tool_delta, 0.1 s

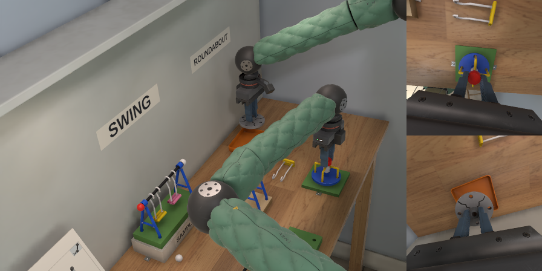R 78 861 1374, 0 100 0, -57 0 -82, 20. L 285 895 1144, 0 100 0, 62 0 79, 27. Base. Camera 980, -6 56 83, 99 10 0

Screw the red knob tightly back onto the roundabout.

R500500500500500500492 L500500501500500557490 B500500500
